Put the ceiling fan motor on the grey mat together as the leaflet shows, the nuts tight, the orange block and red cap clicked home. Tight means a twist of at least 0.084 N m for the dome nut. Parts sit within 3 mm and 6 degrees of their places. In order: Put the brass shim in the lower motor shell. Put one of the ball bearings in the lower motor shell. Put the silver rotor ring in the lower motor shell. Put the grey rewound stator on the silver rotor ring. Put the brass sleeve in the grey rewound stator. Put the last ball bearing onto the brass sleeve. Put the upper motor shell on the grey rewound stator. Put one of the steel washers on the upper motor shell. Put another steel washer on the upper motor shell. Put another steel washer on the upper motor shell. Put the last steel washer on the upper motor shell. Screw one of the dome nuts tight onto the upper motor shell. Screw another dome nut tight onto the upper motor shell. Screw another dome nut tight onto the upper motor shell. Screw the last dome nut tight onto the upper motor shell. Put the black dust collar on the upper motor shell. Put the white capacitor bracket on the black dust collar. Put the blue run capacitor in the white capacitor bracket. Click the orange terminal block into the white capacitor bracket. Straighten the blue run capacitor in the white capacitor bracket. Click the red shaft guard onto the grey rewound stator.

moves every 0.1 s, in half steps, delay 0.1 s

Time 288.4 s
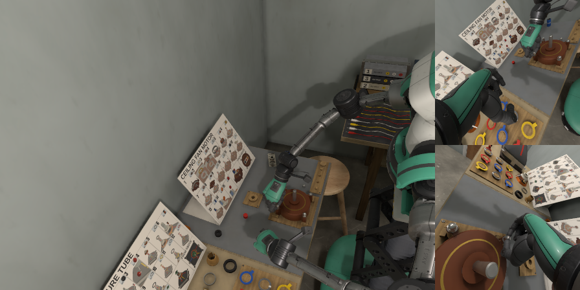C544 R524793448501600501428501431001t518535606i518559608m506544570r490540562l479540556e606714509 L515760384515599509552500415031t516485607i516422608m506456575r490460566l478461559e576682305

R503500497500576500500m500500497r500500497l500500498
R503500497500590500500
R503498497503606500500t502511494m500500497r500501498l500501498
R503500497503614500500e493540431
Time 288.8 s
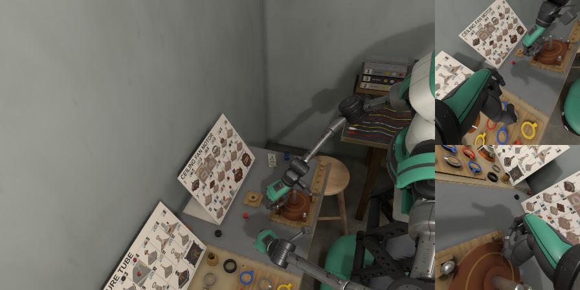C544 R525793448501600500402501482001t517535606i519559608m506544566r490540559l479540554e612724506 L515760384515599509552500415031t516485607i516422608m506456575r490460566l478461559e576682306

R502498499503614500500
R500498497503610500500m500501498r499501498l500501498e470518406
R500498497503590500500t501508496i501492496m500501499r500501499l500501499
R499498498503516500500t500503499i500498499m500500501r500500501l500500501
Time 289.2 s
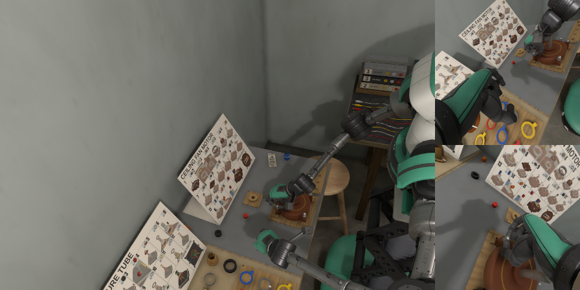C544 R526793448500600499420500560002t518535606i519559608m506544564r490541557l478541552e610731490 L516760384514599509552500415031t516485607i516422608m506456575r490460566l478461559e576682305

R496498498500444500500t500499500i500501500m500499501l500499501
R496498501500404500500t500498500i500502500e520480586
R498498501500390500500
R498498501497386500500
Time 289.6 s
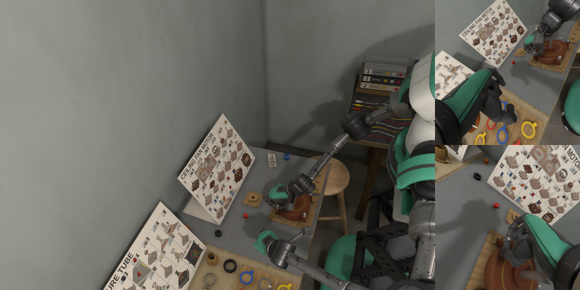C544 R525793448500600501409500541004t518533606i519560608m506544564r490541558l478541552e611730495 L515760384514599509552500415031t516485607i516422608m506456575r490460566l478461559e576682305

R499500498497390500500e496450565
R497498500498404501500
R497498503498420501500
R497498503497428500500i500501500m500500502r500500501l501500501
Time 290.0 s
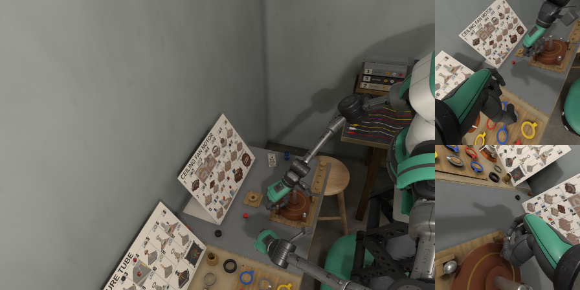C544 R525793447500600501409501458005t518533606i519561608m506544564r490541558l478541552e609718509 L515761384515599509552500415031t516485607i516422608m506456575r490460566l478461559e576682305

R497498503497430500500
R496498501498432501500
R497498500498432501500t499501500i499499500m500500506r500499505l500499505
R499500498500436500500t499500500i500495500m500500508r500499507l500498506
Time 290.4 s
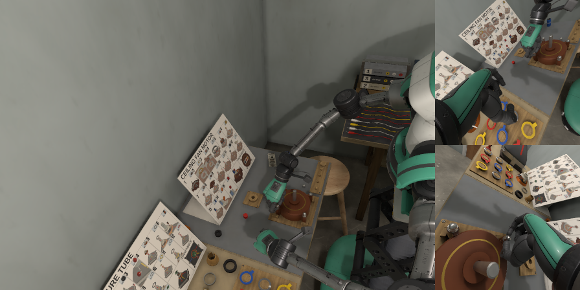C544 R524793448500600501437501423005t518533606i519562608m506544566r490541559l479541553e605714508 L515760384514599509552500415031t516485607i516422608m506456575r490460566l478461559e576682305

R500500497500444500500
R500500497498464501500t500501500i500499499
R502498499498484501500t501506497i501496496m500500499r500500499l500500499
R501500502500496500500t501511495i501492494m500500497r500500497l501500497
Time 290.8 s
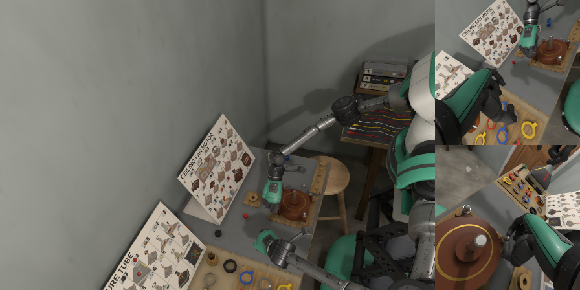C544 R524792447500600500471500404004t517533606i519559608m506543574r491540566l479539559e602716500 L515761384515599509552500415031t516485607i516422608m506456575r490460566l478461559e576682305

Rt502512494i502490495
Rm500500497r500500497l501501497
Rt501512495i502489495m500500497r500500497
R503500500500514500500i501489494m500500497l500501498
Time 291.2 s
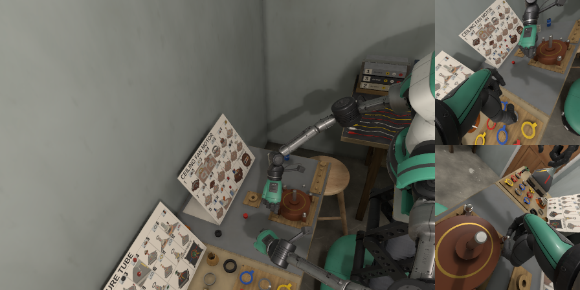C544 R524792447500600500473500404001t518535606i519559607m507544570r491540562l479539556e601717499 L515760384514599509552500415031t516485607i516422608m506456575r490460566l478461559e576682305

R503500500500534500500m500500497r499500497l500500498
R501500502502552499500e517488540
R501500502502564499500m500500497r500501497l500501498
R501500502500568500500e525502531
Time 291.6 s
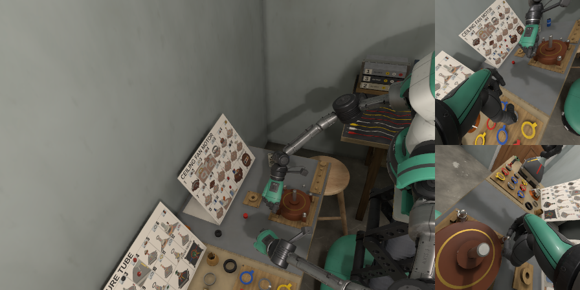C544 R524792447500600501452501412001t517535606i518559608m507544567r490540559l479540553e604716505 L516760384515599509552500415031t516485607i516422608m506456575r490460566l478461559e576682305

R503500500500570500500
R503500500500570500500t502511494m500501498r499501499l500501499
R502500499500570500500
R503500497499582498500
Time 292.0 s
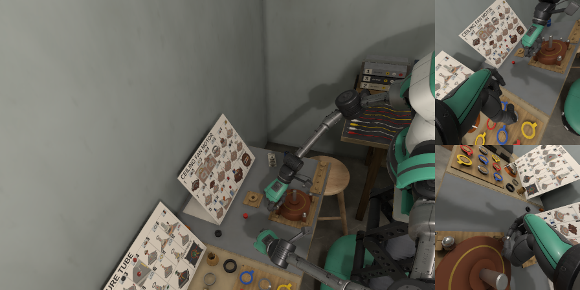C544 R525792448500600501415500447001t517535606i518559608m507544564r490541557l478541552e608717509 L515760384515599509552500415031t516485607i516422608m506456575r490460566l478461559e576682305

R504500499502598499500r500502499
R502500499502610499500
R502500499502614499500
R502500499503612500500e479528407
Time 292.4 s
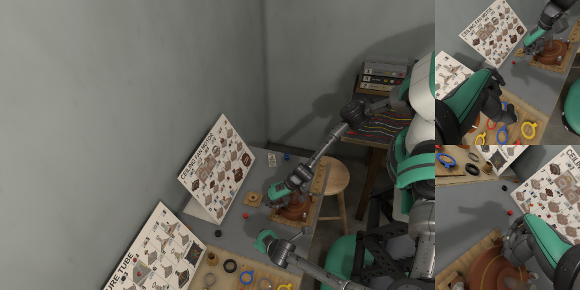C544 R525792448500600500401500513002t517535606i518559608m507545563r490543556l478542551e612728502 L515760384515599509552500415031t516485607i516422608m506456575r490460566l478461559e576682305

R502500499503610500500i502490494
R500500500502558499500t501506497i501495497
R499500498500476497500t501500500i500501500
R497500500500418497500t500499500i500501500e516486574
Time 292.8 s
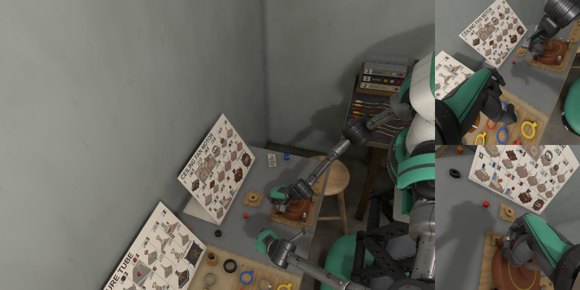C544 R526792448499600500430499572002t517535606i518559608m507545563r490543556l478542551e609732485 L516760384514599509552500415031t516485607i516422608m506456575r490460566l478461559e576682305

R498500501499396498500t500498500i500502500
R500500503499388498500
R498500501500386500500e503454574
R498500501498396501500
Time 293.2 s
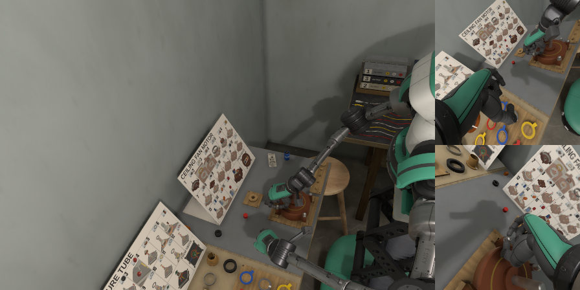C544 R525793448500600500401500511005t517533606i518561608m507545563r490543556l478542551e613728501 L516760384514599509552500415031t516485607i516422608m506456575r490460566l478461559e576682305

R498498501497412500500
R498498501497424500500i500501500m500500501r500499501l500500501
R497498503497428500500m500499504r500498502l500499502
R496498501500430500500
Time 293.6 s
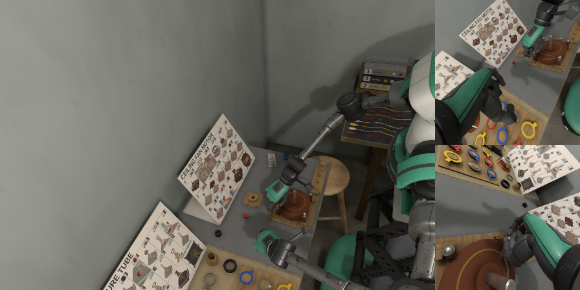C544 R525793447500600501416501446005t517533606i518561608m507545563r490543556l478542551e609718509 L515761384515599509552500415031t516485607i516422608m506456575r490460566l478461559e576682305

R496498501500432500500r500500502
R496498498497434500500t500504500m500500508r500499508l501498507
R500498497497442500500t500504499i500496499l501498506
R500498497498460501500t501508496i501492496m500500502r500500503l501500502
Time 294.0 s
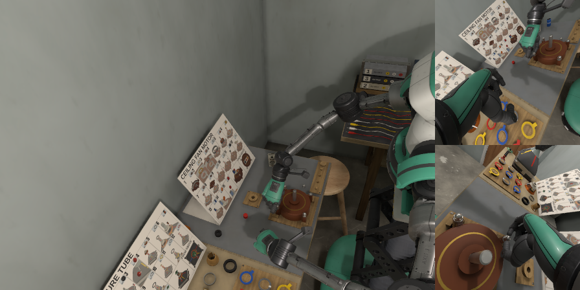C544 R524793447500600501452501412004t517533606i518562608m507543569r490541560l478540555e604716504 L515760384514599509552500415031t516485607i516422608m506456575r490460566l478461559e576682305

R500498497500496500500t502511494i502489494m500500497r500500497l501501497
R500500500500532500500r500500497
R501498502500554500500t501511494i502490495m500500497r500500497l500500498
R503498500500564500500m500500497r500500497l500500498
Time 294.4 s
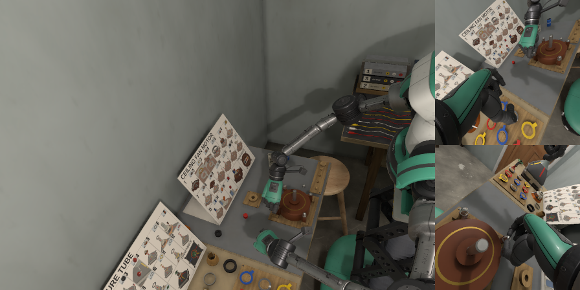C544 R524793447500600500458500409001t518535606i518559607m507543570r490540562l479540556e604717503 L515761384515599509552500415031t516485607i516422608m506456575r490460566l478461559e576682305

R503498500500568500500m500500497l500500498
R503500497500568500500t501511494m500500497r500501497l500501498
R503500497500566500500
R503500497500568500500m500500497r500501498l500501498
